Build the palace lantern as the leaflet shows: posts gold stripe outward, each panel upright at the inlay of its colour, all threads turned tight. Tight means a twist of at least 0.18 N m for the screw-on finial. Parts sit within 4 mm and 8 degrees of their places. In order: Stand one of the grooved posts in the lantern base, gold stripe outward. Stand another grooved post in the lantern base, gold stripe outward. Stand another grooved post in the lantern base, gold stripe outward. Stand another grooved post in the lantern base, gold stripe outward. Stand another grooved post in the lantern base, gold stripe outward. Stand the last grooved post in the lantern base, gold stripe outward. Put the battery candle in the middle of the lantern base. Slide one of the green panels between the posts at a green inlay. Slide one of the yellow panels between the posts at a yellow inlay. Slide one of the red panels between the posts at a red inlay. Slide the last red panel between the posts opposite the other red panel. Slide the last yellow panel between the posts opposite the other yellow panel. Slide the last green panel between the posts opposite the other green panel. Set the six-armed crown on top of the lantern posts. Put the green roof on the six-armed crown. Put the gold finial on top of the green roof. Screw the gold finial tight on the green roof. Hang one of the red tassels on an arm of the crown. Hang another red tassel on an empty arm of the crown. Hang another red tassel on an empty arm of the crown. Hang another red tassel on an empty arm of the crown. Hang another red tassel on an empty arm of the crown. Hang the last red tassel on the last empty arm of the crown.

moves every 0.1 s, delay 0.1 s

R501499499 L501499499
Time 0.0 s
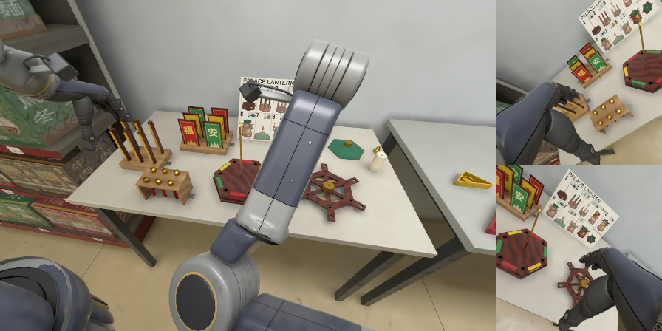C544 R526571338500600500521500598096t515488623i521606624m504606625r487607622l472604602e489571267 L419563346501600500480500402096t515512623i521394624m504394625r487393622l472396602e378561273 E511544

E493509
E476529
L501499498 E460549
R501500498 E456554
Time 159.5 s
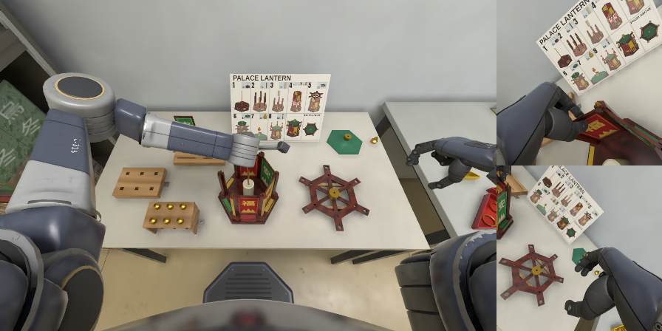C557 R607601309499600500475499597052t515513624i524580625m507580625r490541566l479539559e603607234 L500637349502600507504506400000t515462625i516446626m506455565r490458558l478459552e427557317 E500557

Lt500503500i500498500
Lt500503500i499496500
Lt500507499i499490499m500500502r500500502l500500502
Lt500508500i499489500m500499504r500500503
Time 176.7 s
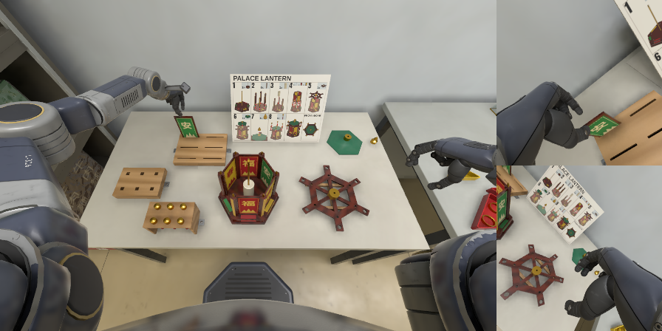C557 R607602308500600500475499597052t515513624i524580625m507580625r490541566l479539559e603607234 L432638405500600499495500400011t515472624i515434625m506457574r490460566l478461560e407564308 E500557

L499520499
L500515498
L500508498500500500500
hold
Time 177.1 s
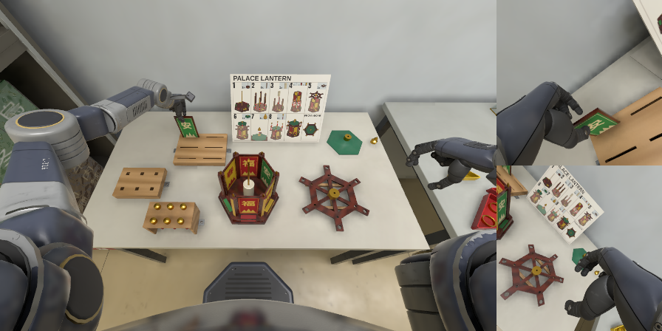C557 R607602308500600500475499597052t515513624i524580625m507580625r490541566l479539559e604607234 L432646405500600500498500400011t515472624i515434625m506457574r490460566l478461560e409568308 E500557

hold
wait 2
Lt500496500i500503500
Lt500495500
Li500503500
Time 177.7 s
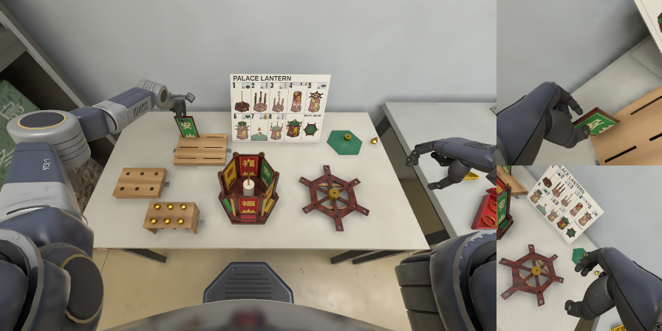C557 R607602308500600500475499597052t515513624i524580625m507580625r490541566l479539559e603607234 L432645406500600500498500400007t515469624i515436625m506457574r490460566l478461560e409568308 E500557

Lt500496500i500504500
Lt500496500
Lt500496500i501504500
Lt500496500i501504500
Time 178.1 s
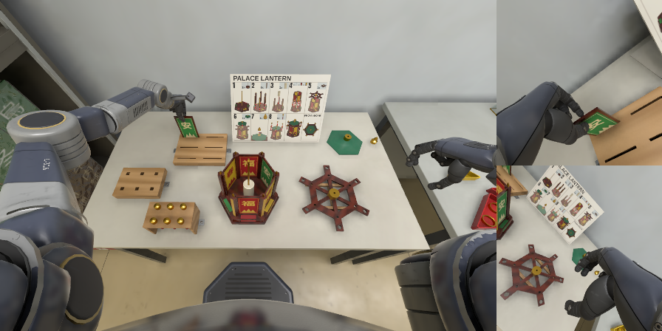C557 R607602308500600500475499597052t515513624i524580625m507580625r490541566l479539559e603607234 L432645406500600500498500400001t515464624i516440625m506457574r490460566l478461560e409568308 E500557

Lt500496500
Lt500496500i500504500
Lt500496500i500504500
Lt500496500i500504500
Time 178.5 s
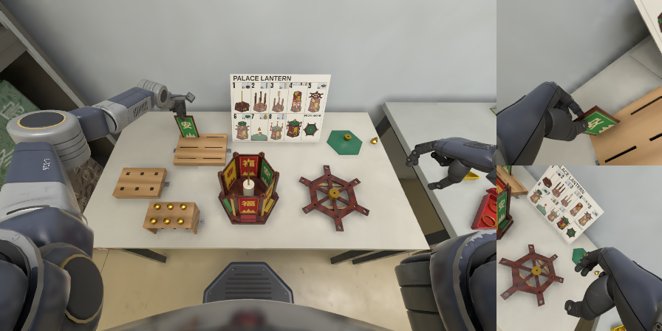C557 R607602308500600500475499597052t515513624i524580625m507580625r490541566l479539559e603607234 L432645406500600500498500400000t515460625i516444626m506457574r490460566l478461560e409568308 E500557

Lt500497499i500503499
Lt500493497i501506497m500500497r500500497l501500497
hold
L500497499t500491497i501508498m500500497r500500497
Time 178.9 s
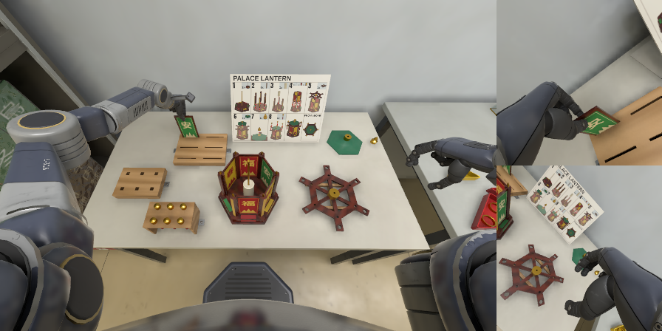C557 R607602308500600500475499597052t515513624i524580625m507580625r490541566l479539559e603607234 L432646405500600500498500400000t515459624i516444625m506457572r490460564l479461558e409568308 E500557

L500487499t501492498m500500497r500500497l500500498
L500476498m500500497r500500497l500500498e495484500
L501467495500503500500m500500497l500500498e491478498
L504462490500505500500m500500497r500500497l501499498
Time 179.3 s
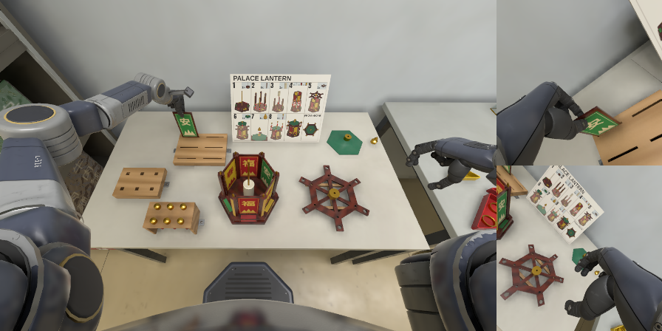C557 R607601308500600500475499597052t515513624i524580625m507580625r490541566l479539559e604607234 L432636405500600500496500400000t515459625i516445626m507457568r490460561l479461555e406561307 E500557

L509461482500507500500
L515464473501509499500m500500497r500499498l500499498
L519468466501512499500e479477483
L522472463500514499500e481478481
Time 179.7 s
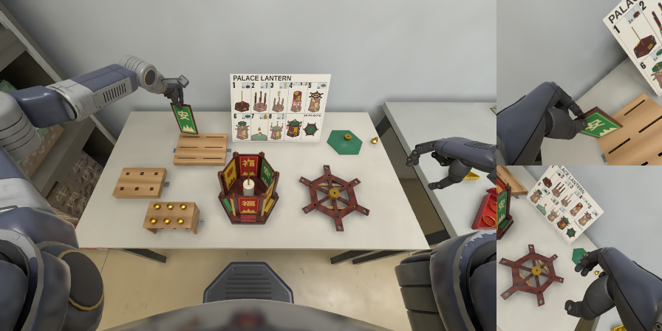C557 R607601308500600500475499597052t515513624i524580625m507580625r490541566l479539559e604607234 L438620394500600502482502402000t515459625i516445626m507456565r490459558l479459553e396550301 E500557

L523476461500514500500m500499499r499499499l500499499
L524477460500512500500
L525477459500511499500
L525477459500511499500
